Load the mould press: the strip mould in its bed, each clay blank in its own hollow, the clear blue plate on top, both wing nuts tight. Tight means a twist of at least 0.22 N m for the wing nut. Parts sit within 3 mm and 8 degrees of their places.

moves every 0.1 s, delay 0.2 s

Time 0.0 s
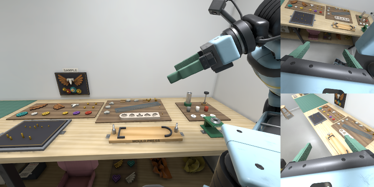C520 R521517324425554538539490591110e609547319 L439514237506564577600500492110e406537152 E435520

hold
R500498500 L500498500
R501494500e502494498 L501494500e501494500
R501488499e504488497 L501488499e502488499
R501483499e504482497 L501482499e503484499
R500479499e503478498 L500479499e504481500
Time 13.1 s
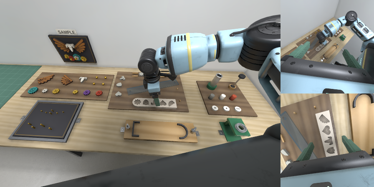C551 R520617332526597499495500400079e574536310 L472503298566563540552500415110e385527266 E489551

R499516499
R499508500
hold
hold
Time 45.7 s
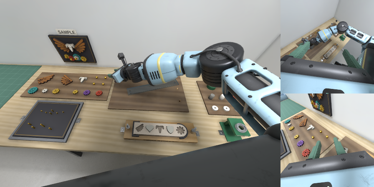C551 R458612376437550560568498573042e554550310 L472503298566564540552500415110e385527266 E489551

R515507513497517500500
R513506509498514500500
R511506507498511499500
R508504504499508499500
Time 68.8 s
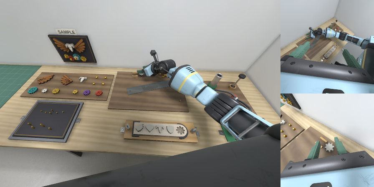C551 R499622394439555557569500572047e573588296 L472503298566564540552500415110e385527266 E489551

hold
hold
R500502500
R500505501
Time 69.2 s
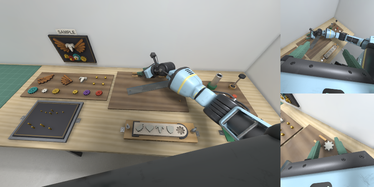C551 R499624394439555557569500572047e573588296 L472503298566563540552500415110e385527266 E489551

R499508501
R500509500
R500506499
hold
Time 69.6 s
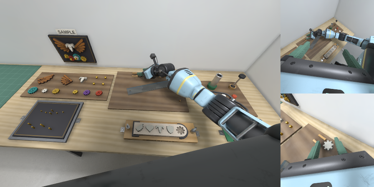C551 R499627394439555557569500572047e572589296 L472503298566563540552500415110e385527266 E489551

hold
R500500500500500500486
hold
hold
hold
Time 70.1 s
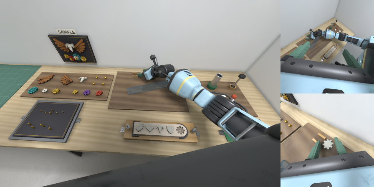C551 R499627394439555557569500572036e572589296 L472503298566563540552500415110e385527266 E489551

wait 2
R500488500
R501476498500499500500
R504467489500496500500
R510467477500493500500
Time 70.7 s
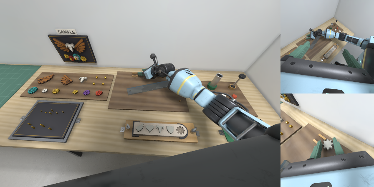C551 R499622393439555557569500573036e574588296 L472503298566563540552500415110e385527266 E489551

R515475465500492500500
R519486457500491500500
R520494453500489500500
R521498451499488500500
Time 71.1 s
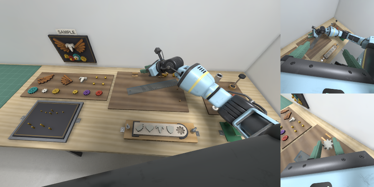C551 R505612380434555551561500580036e590588292 L472503298566563540552500415110e385527266 E489551

R521501450499488501500
R521501450500488501500
R521500451500488500500
R521500451500487500500
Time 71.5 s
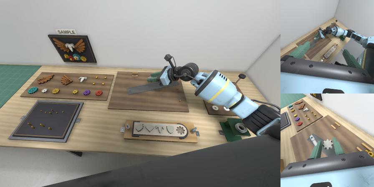C551 R514611358426555539546500589036e607588281 L472503298566563540552500415110e385527266 E489551

R521500451499487500500
R521501451499487500500
R521501450500487500500
R521500450500487501500
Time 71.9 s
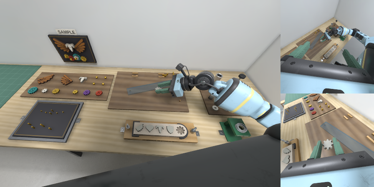C551 R523611337420556524529500596036e622582270 L472503298566563540552500415110e385527266 E489551

R521500451500488501500
R522501451500488500500
R522501451500489500500
R521501451499490500500
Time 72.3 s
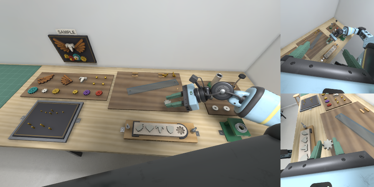C551 R532612316417555510512500599036e634573258 L472503298566563540552500415110e385527266 E489551

R521506453499491500500
R518511459500492500500
R513515471500495500500
R507516484500497500500
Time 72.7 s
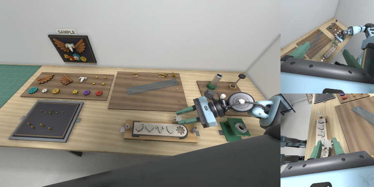C551 R541614296417555499499500600036e641556250 L472503298566563540552500415110e385527266 E489551

R503512494
hold
hold
hold
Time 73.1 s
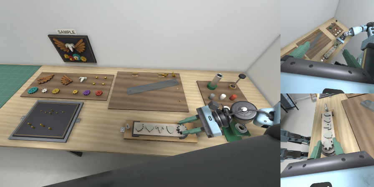C551 R543619292416555497496500600036e642555249 L472503298566563540552500415110e385527266 E489551

R498503499
R497506499
R498505500
R500503500
R500503500
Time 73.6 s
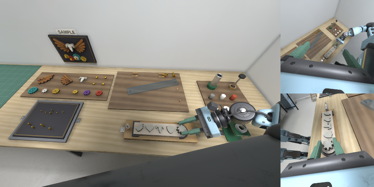C551 R542620292416555497496500600036e641557249 L472503298566563540552500415110e385527266 E489551

R500504500
R500504500
R500505499
hold
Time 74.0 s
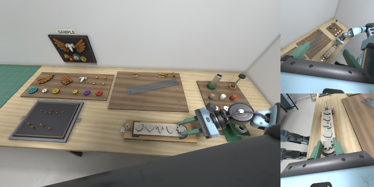C551 R542621292416555497496500600036e641559248 L472503298566563540552500415110e385527266 E489551

hold
hold
R500500501500500500510
R500500501499500500506
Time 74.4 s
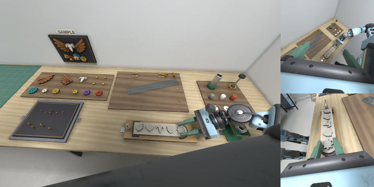C551 R542623292417555497496500600036e641559248 L472503298566563540552500415110e385527266 E489551

hold
hold
hold
hold
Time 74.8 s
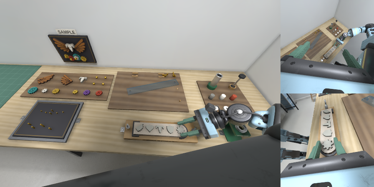C551 R542623292417555496496501600042e641560248 L472503298566563540552500415110e385527266 E489551

R500490500
R499480504
R493477518500499499500
R487481533500497498500
R484489544500496498500e479545524
R483496548500496498520
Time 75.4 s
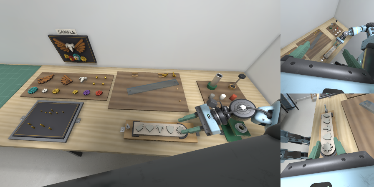C551 R540615297417556495495501600042e639563251 L472503298566563540552500415110e385527266 E489551

R483499548501496497500
R483500547501496497500
R483500548501496497500
R482500548501495496500
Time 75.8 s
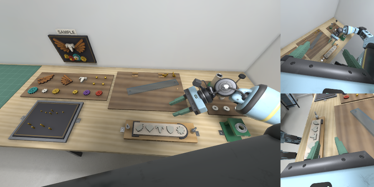C551 R534613315419558491489501599056e629577262 L472503298566564540552500415110e385527266 E489551

R482500547501495496500
R483501548501496497500
R484502548501496497500
R484504547501496497500
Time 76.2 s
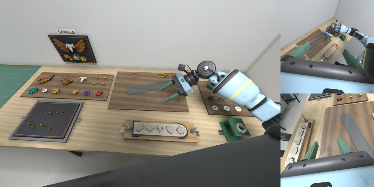C551 R525613338424563485481501598062e607584284 L472503298566564540552500415110e385527266 E489551

R485510542501497497500
R487516537501498497500
R491521527501499498500
R495523516501499499500
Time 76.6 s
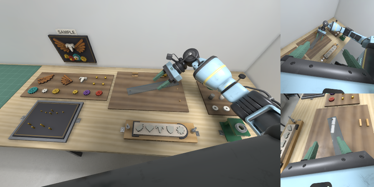C551 R519616357427566481475501597062e586580298 L472503298566564540552500415110e385527266 E489551

R499518507
R501508503
hold
hold
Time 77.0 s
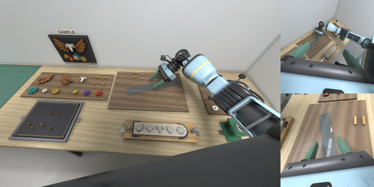C551 R517623363428567480473501596062e578578301 L472503298566564540552500415110e385527266 E489551

R500505499
R499509499501501499500
R499511499
R500510500
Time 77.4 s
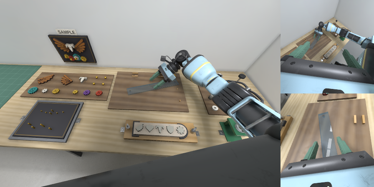C551 R517625363428567480474500597062e578579301 L472503298566563540552500415110e385527266 E489551

R500508500
R500505500
hold
R501501500
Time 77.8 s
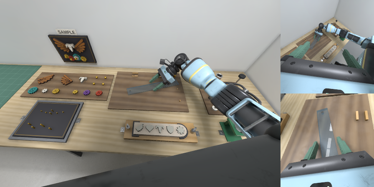C551 R516629363429567481474500597062e577580300 L472503298566563540552500415110e385527266 E489551

R500500500500500500483
hold
R500500500
hold
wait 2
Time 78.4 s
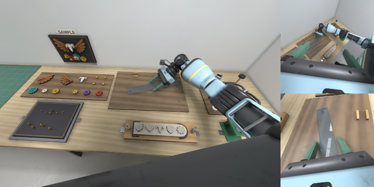C551 R516629363429568481474500597062e577580300 L472503298566563540552500415110e385527266 E489551

hold
hold
R500500500500500500495
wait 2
R500488500500500500504
R500474500
R500459497500502500500
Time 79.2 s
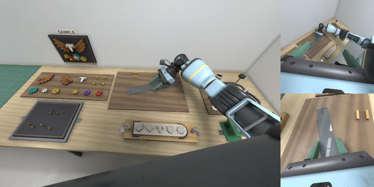C551 R517629363429568481474500597050e578580300 L472503298566563540552500415110e385527266 E489551

R500453490500504500500
R501458478500505500500
R501467467500505501500
R501480458499505501500
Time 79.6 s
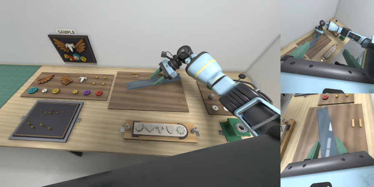C551 R517614361429568484477500597049e586578299 L472503298566563540552500415110e385527266 E489551

R501490451499505501500
R501496447500506501500
R501498447500506501500
R501499446499506501500
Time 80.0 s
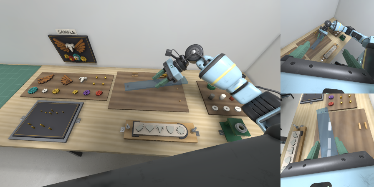C551 R517605341427568491487500599049e608580286 L472503298566563540552500415110e385527266 E489551

R501500447499506501500
R502500447500506500500
R502500447500505500500
R501503448499505500500
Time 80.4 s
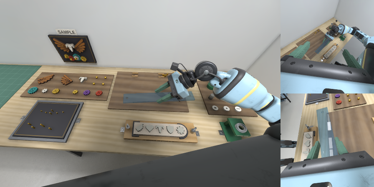C551 R518605318427568498498500600049e621579273 L472503298566563540552500415110e385527266 E489551

R501508451499504501500
R501514463500502501500
R501517479500501500500
R500513491
